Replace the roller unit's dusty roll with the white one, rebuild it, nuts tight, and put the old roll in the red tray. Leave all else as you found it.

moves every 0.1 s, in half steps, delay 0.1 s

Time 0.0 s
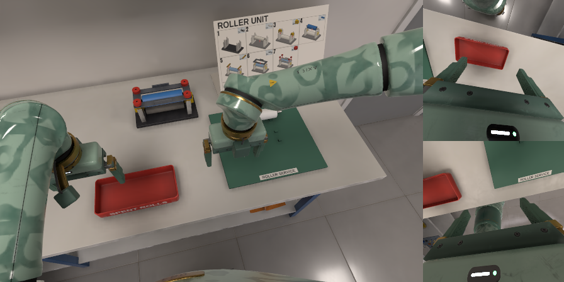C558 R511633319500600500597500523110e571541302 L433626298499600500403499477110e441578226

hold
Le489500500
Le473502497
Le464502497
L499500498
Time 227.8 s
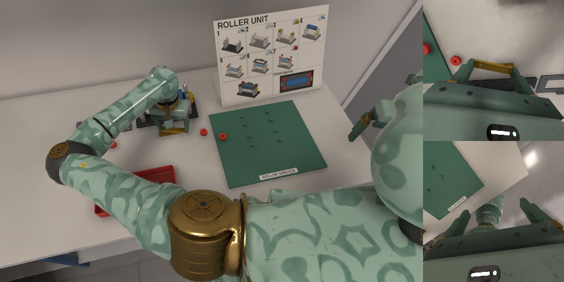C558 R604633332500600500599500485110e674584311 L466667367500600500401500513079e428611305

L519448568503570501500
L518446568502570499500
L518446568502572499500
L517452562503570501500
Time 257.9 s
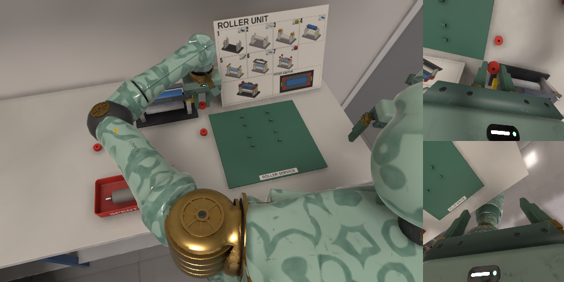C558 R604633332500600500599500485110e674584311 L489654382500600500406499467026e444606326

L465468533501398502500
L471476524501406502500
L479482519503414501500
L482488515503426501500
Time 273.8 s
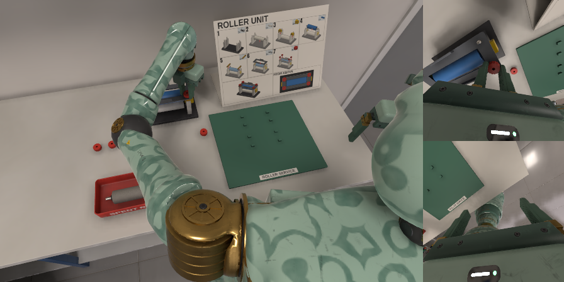C558 R604633331500600500599500485110e674584311 L476655392499600500583501445024e451620328

L503500501499598498500
L503500501499562498500
hold
hold
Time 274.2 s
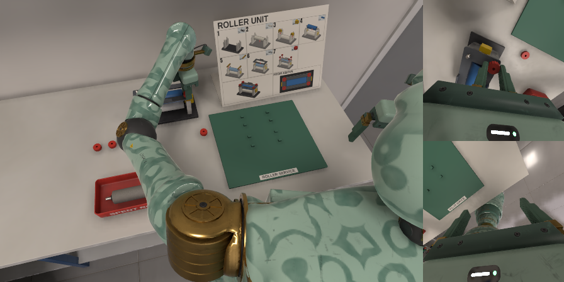C558 R604633331500600500599500485110e674584311 L476655392499600500540501408024e453623328

hold
L502500499499450498511
L502500499500402500500e489486500
L500498500500384500500
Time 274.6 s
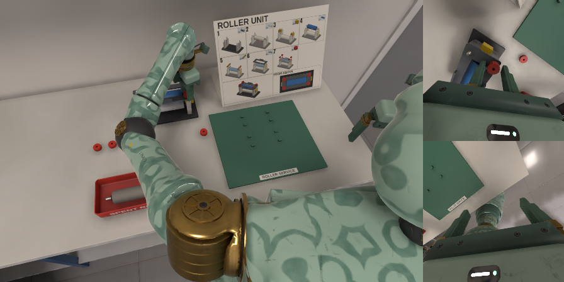C558 R604633332500600500599500485110e674584311 L476655392499600500561501421035e453622328

L499498498502382499500
L499498498503382501500
L501498497501384502500
L500498500500384500500
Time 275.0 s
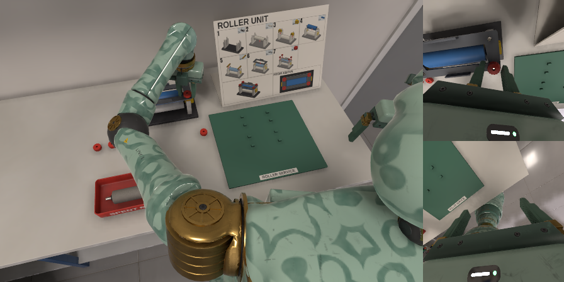C558 R604633332500600500599500485110e674584311 L476655392499600500600501498035e450618327

L500498500500384500500
L499498498501382502500
L499500498501382502500
L502500499500384500500
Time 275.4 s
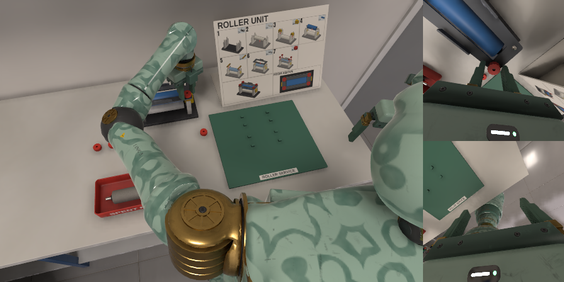C558 R604633332500600500599500485110e674584311 L476655392499600500565501576035e448613328

L500498500500382500500
L499498498501382502500
L499498498501382502500
L500498500500382500500
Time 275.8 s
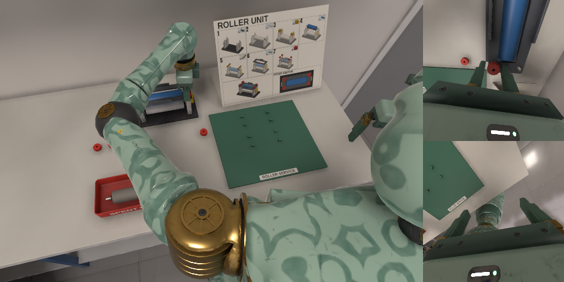C558 R604633332500600500599500485110e674584311 L477655392499600499483501599035e447609328

L500498500500382500500
L499498498501384502500
L499498498501384502500
L499500498500382500500
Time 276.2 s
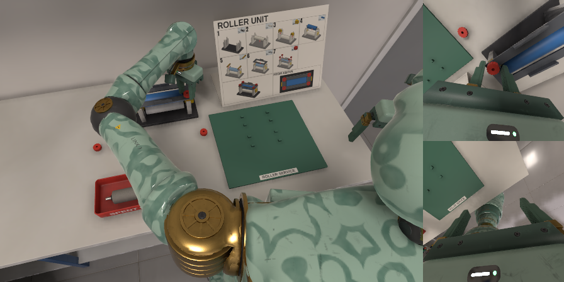C558 R604633332500600500599500485110e674584311 L477655392500600499413500549035e446605328

L500500500500384500500
L500498500500382500500
L502498499501382502500
L499498498501382502500
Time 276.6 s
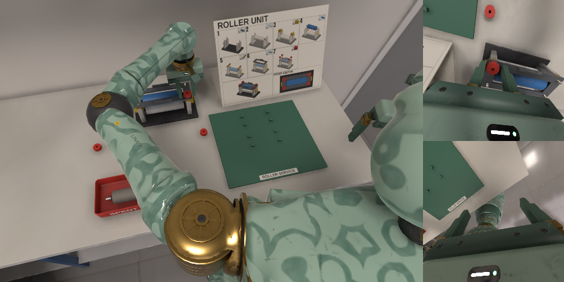C558 R604633332500600500599500485110e674584311 L477655392500600499407500463035e445601328

L499498498501392502500
L500498500500432500500
hold
hold
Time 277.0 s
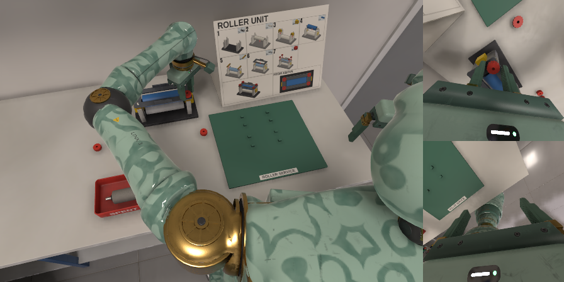C558 R604633332500600500599500485110e674584311 L477655392500600499447500415035e445598328

hold
L499500498500546500465
L499500498500590500500
L501500497499608498500
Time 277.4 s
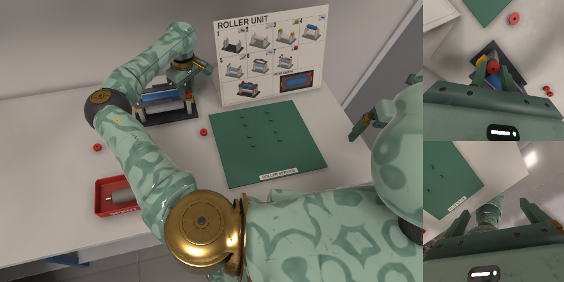C558 R604633332500600500599500485110e674584311 L477655392500600499429500429026e445599328

L499500498499610498500
L499500498499610498500
L499500498499608498500
L499500498499608498500
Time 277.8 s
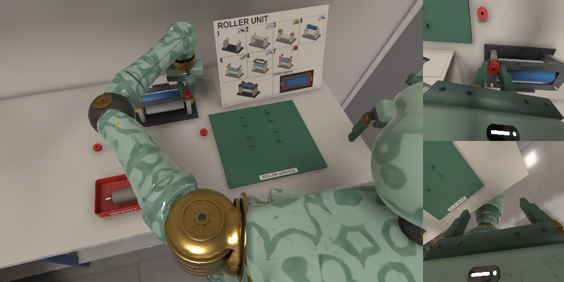C558 R604633332500600500599500485110e674584311 L477655392500600499400500504026e445602328

L499500496499608498500
L499500496499610498500
L497500497499608498500
L497500499499608498500
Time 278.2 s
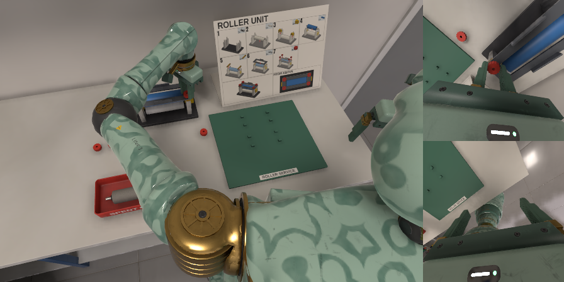C558 R604633332500600500599500485110e674584311 L477655392499600500434500576026e446606328

L497500499497608499500
L497500499497608499500
L497500499497608499500
L497500499499608498500
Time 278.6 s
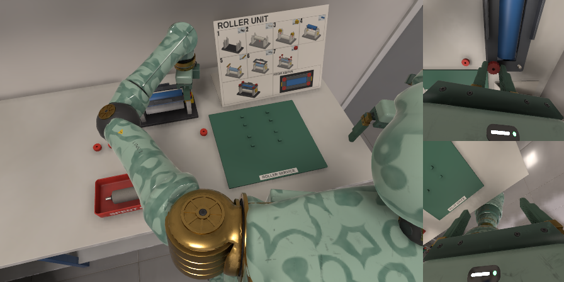C558 R604633332500600500599500485110e674584311 L477655392499600499510501600026e447609328

L497500499500608500500
L497500499500606500500
L498500501500608500500
L498500501500610500500e511524500
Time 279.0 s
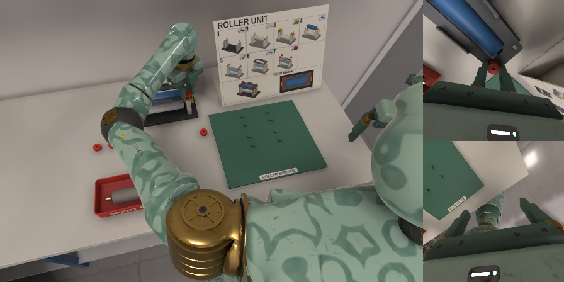C558 R604633332500600500599500485110e674584311 L477655392499600499579501561026e448613327

L498500501499608498500
L498500501499610498500
L498500501501610497500
L501500502501608497500
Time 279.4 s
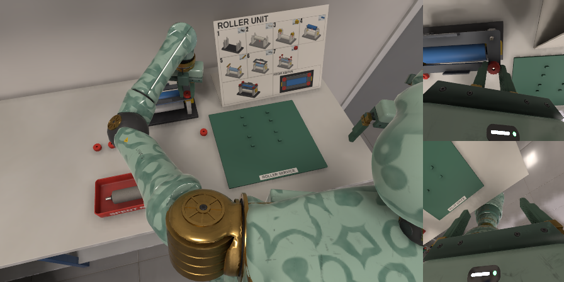C558 R604633331500600500599500485110e674584311 L477655392499600499599501483026e450617328

L501500502499608498500
L501500502499606498500e515524501
L501500502501600497500
L503500501501562497500
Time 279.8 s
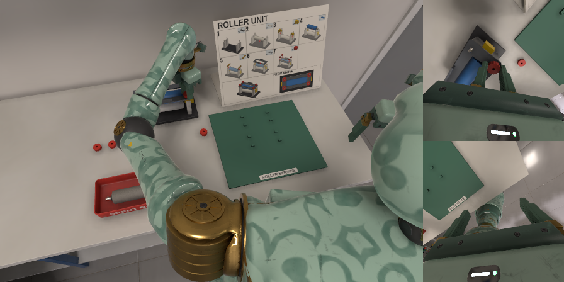C558 R604633332500600500599500485110e674584311 L476655392499600500556500417026e452622328

L502500499499522498500
hold
hold
L502500499500450500510
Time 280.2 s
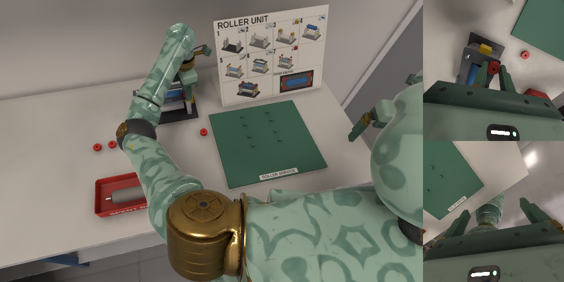C558 R604633332500600500599500485110e674584311 L476655392499600500540500408026e453623328

L502500499500400500509
L500498500500382500500
L497498499501382502500
L499498498501382502500
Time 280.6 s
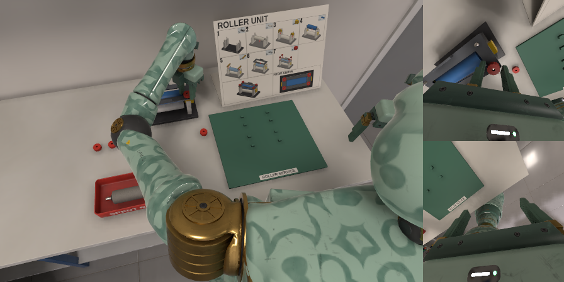C558 R604633332500600500599500485110e674585311 L477655392499600500590501455035e451620327

L499498498501384502500e494484500
L500498500500384500500
L500498500500382500500
L499498498501384502500
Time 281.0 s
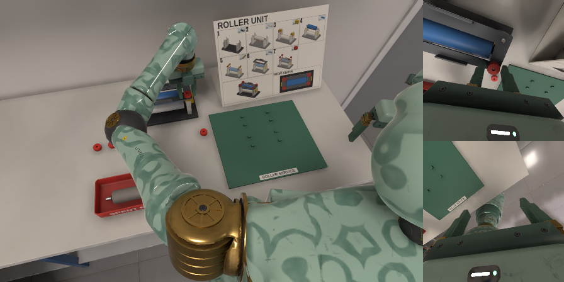C558 R604633332500600500599500485110e674584311 L477655392499600499591501541035e449616328

L499498498501382502500
L499500498501382502500
L499500498501382502500
L500498500500382500500
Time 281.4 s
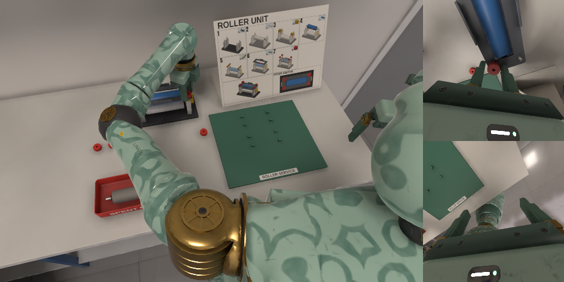C558 R604633332500600500599500485110e674584311 L476655392499600499526501597035e447611328

L500498500500384500500
L499498498501382502500
L499498498501382502500
L500498500500382500500
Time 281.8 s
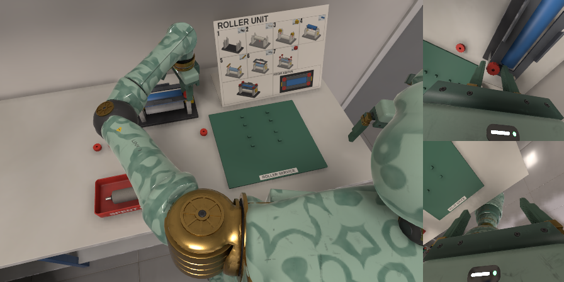C558 R604633332500600500599500485110e674584311 L476655392499600499442500581035e446607328

L500500500500382500500
L500498500501382502500
L499498498501384502500
L501500497500384500500
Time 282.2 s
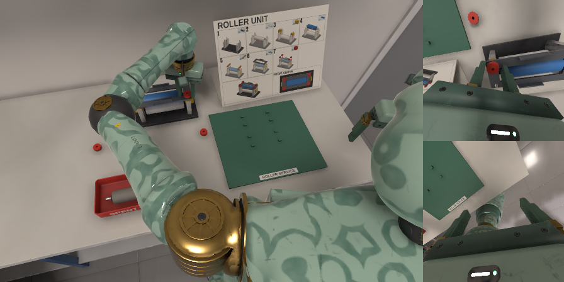C558 R604633332500600500599500485110e674584311 L477655392500600499400500506035e445603328

L501498497500382500500
L500498500501382502500
L500498500501390502500
L500498500500432500500
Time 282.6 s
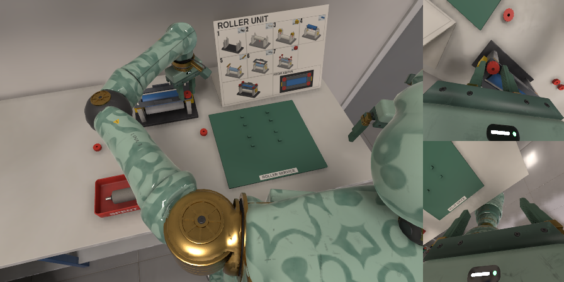C558 R604633332500600500599500485110e674584311 L477655392500600500431500427035e445600328

L499500498500474500500
hold
hold
L500498500500548500465
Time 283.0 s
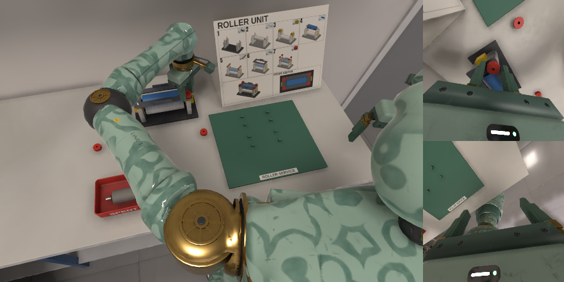C558 R604633332500600500599500485110e674584311 L477655392500600500448500414035e445599328

L500498500499592498500
L501500497499608498500
L501500497499610498500
L499500498499610498500
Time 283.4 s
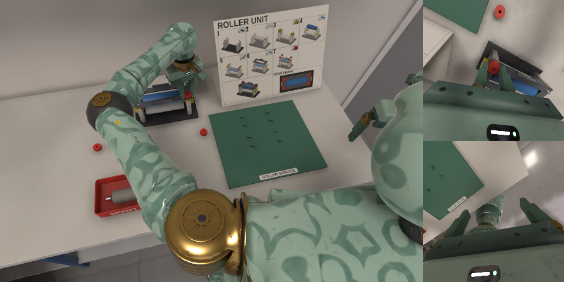C558 R604633332500600500599500485110e674584311 L477655393500600499407500463024e445601328

L499500496499608498500
L499500496499608498500
L499500496499610496500
L497500497499608496500
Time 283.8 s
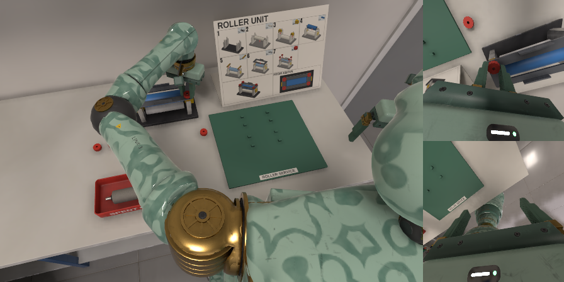C558 R604633332500600500599500485110e674584311 L477655393499600500410499543024e446604328

L497500497497608499500
L497500497497608499500
L495500498497608499500
L495500498497610499500
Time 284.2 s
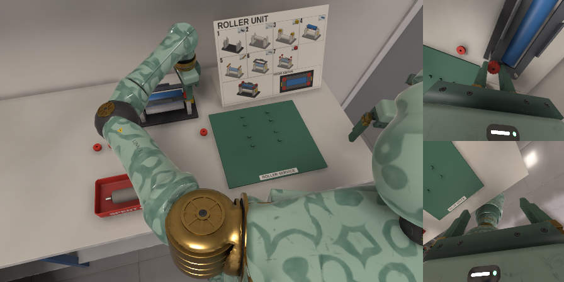C558 R604633332500600500599500485110e674584311 L477655392499600500470500595024e446608328

L496500500497608499500
L496500500499608498500
L496500500499608498500
L496500501500610500500
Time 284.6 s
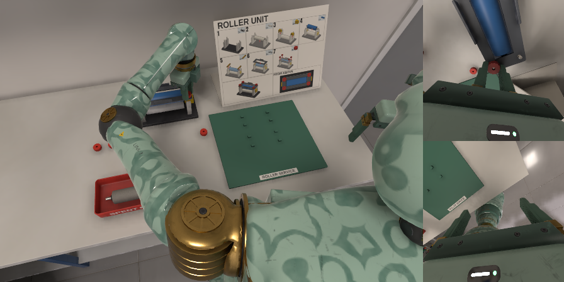C558 R604633331500600500599500485110e674584311 L477655392500600499557501582024e448612327

L496500501500610500500
L496500501500608500500
L497500503500604500500
L500500500500468500500
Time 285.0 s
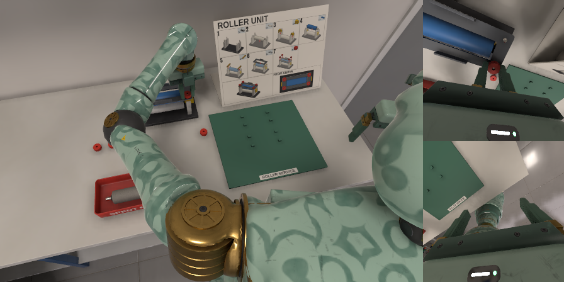C558 R604633331500600500599500485110e674584311 L477655392499600500597501526024e448615327

hold
hold
hold
hold
L500500500500520500500
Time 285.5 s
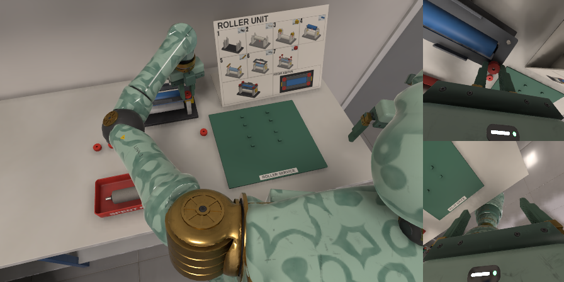C558 R604633332500600500599500485110e674584311 L477655392499600499588501547024e448614327

L500500500500538500500
L500500500500532500500
hold
hold
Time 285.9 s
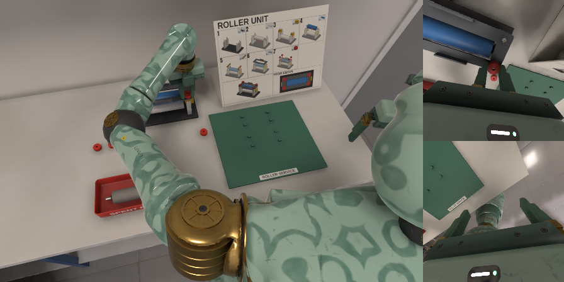C558 R604633332500600500599500485110e674584311 L477655392499600500595501531024e448615327

L500500500500502500513
hold
hold
hold
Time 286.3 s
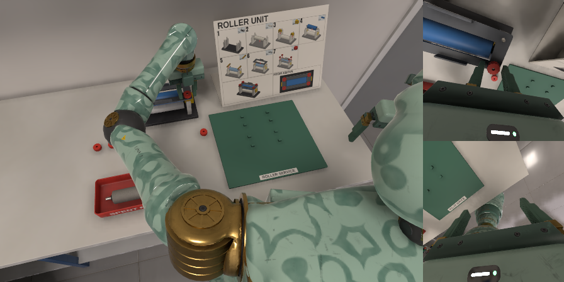C558 R604633332500600500599500485110e674584311 L477656392499600500595501530037e449615327

L499496498
L499482498
L496468495500498500500
L481466477500490500500
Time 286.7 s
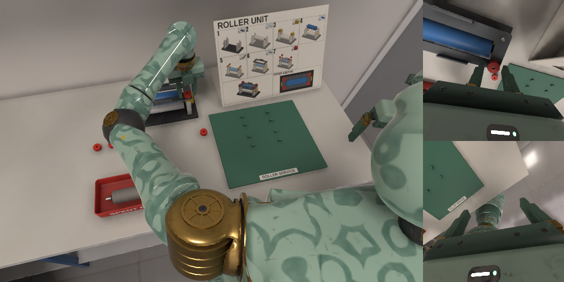C558 R604633332500600500599500485110e674584311 L477653392499600500595501530037e448614327

L461474455500478500500
L440492433500460500500
L425508415498444501500
L416516410497438499500
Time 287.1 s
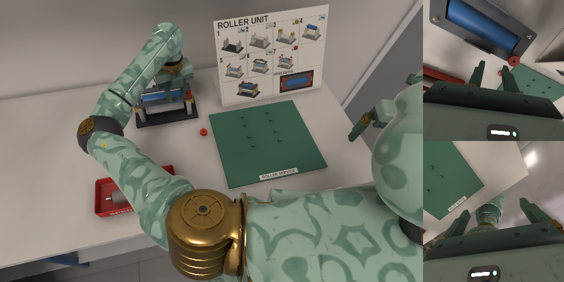C558 R604633332500600500599500485110e674584311 L467650381499600500586501550037e438610320

L410522415497438499500
L400528425497438499500
L392534436498438501500
L386538449500438500500
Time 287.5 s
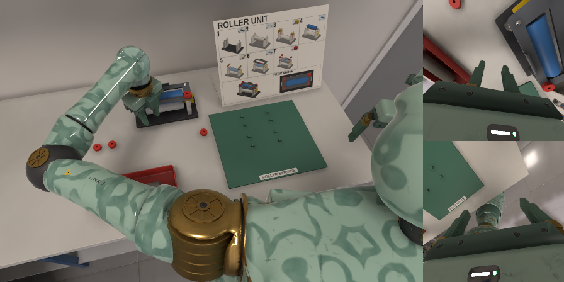C558 R604633331500600500599500485110e674584311 L447655364500600499555501584037e424605299

L384540461500440500500
L388540470500444500500
L393540477501448502500
L403536481501454502500
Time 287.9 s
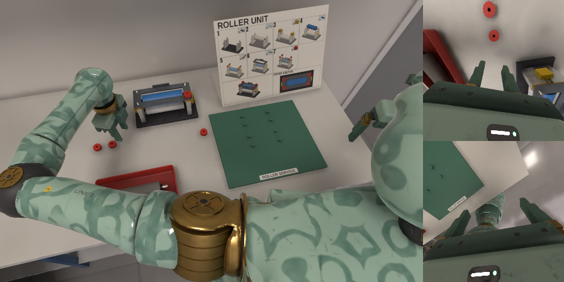C558 R604633332500600500599500485110e674584311 L422664356501600499513501599037e419600286

L416532487501460502500
L431526492501468502500
L445522495499474503500
L458516497501480502500
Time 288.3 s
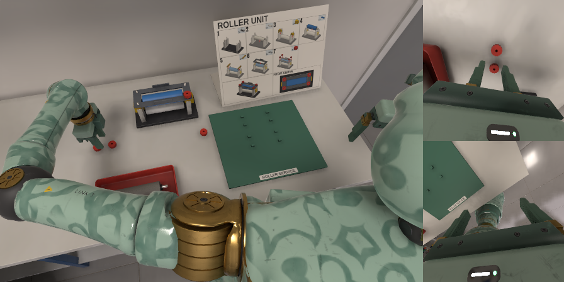C558 R604633332500600500599500485110e674584311 L405671354501600500485500599037e419601284

L471510498501486502500
L486504497
hold
L500500500
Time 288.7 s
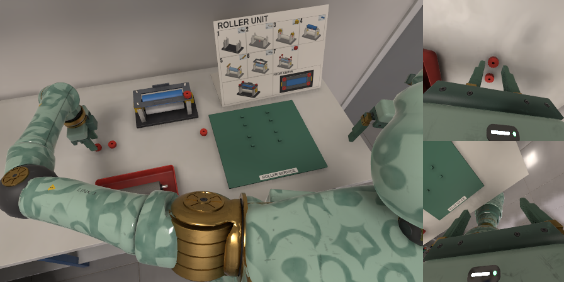C558 R604633332500600500599500485110e674584311 L400673353500600500476500597037e419602286

hold
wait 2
L501508497
L499518498
L500524500
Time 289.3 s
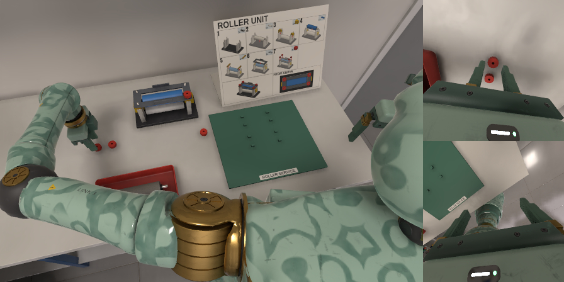C558 R604633332500600500599500485110e674584311 L400674353500600500477500597037e419602286

L500524500
L502520499
L501514497
hold
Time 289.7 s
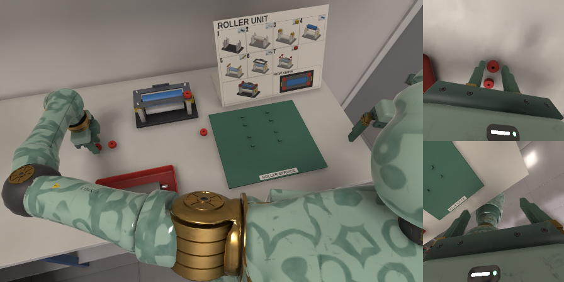C558 R604633332500600500599500485110e674584311 L400679354500600500477500597037e420604287

hold
L500500500
hold
L500498500500500500463
L499498498
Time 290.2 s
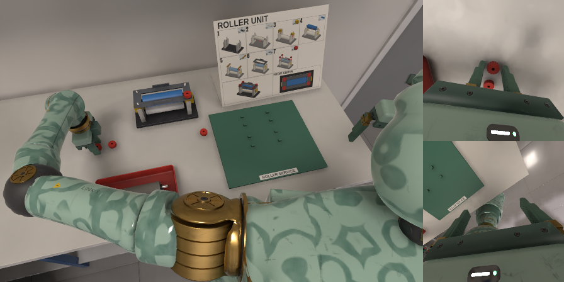C558 R604633332500600500599500485110e674584311 L400680353500600500477500597037e420605287

hold
hold
L500496500
L503484501
L507468506502498499500
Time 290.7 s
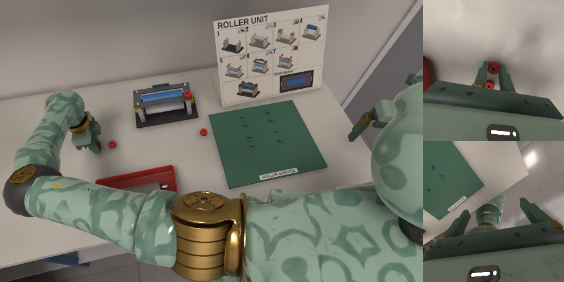C558 R604633332500600500599500485110e674584311 L399680353500600500477500597024e420605287

L513458517502490499500
L521458526500476500500
L521468528498448501500
L518476525498420501500
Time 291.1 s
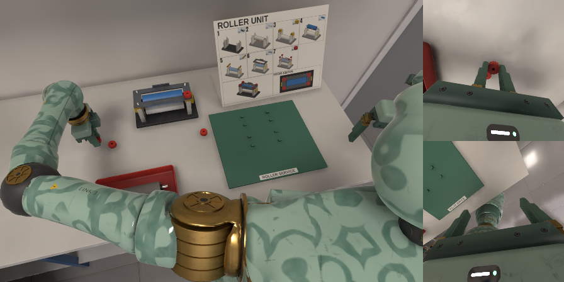C558 R604633331500600500599500485110e674584311 L402672357500600500468500595024e420603288

L521478528500406500500
L526474535500400500500
L530470540500396500500
L534470543500396500500
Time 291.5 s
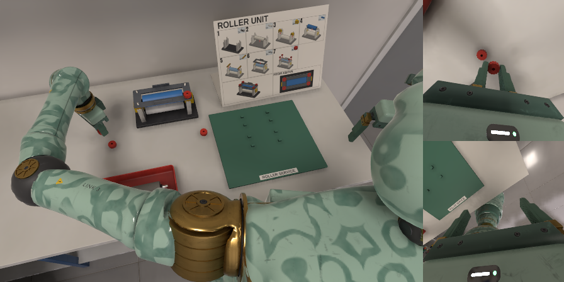C558 R604633331500600500599500485110e674584311 L407666363500600500416500555024e422605293

L536468544500398500500
L534468545500398500500e518494540
L534470543499398503500e519490540
L534468543500398500500
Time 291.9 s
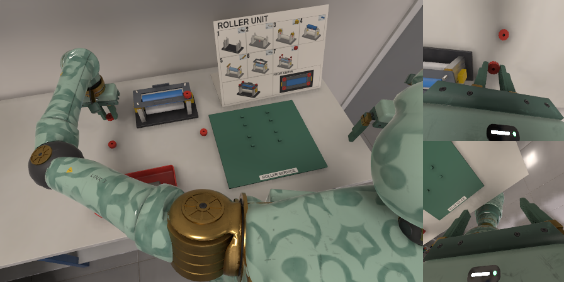C558 R604633332500600500599500485110e674584311 L414660373500600500402500480024e425605301

L534468545500398500500
L534468545501400502500
L534470543501400502500
L533470541501398502500
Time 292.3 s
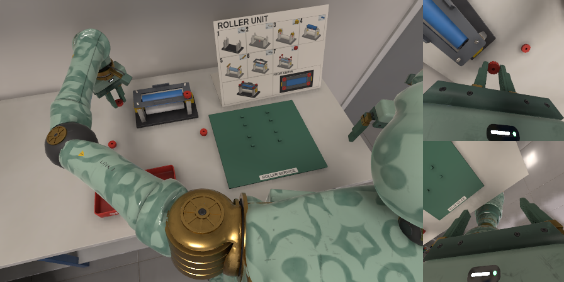C558 R604633332500600500599500485110e674584311 L423652384500600500451500413024e432602313

L526474535500402500500
L521480526502408499500
L516488520503416501500
L512492515501430502500
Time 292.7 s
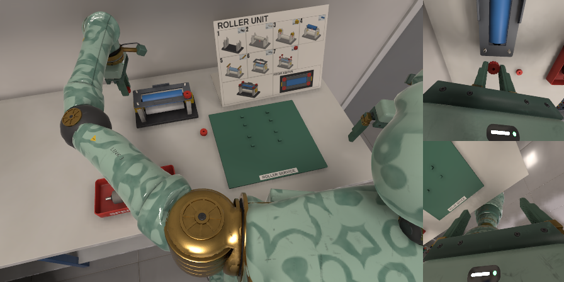C558 R604633332500600500599500485110e674584311 L428648390501600500513500401024e436600319

L517496521500454500500
L521502528500478500500
L517512521
L508520510501498502500
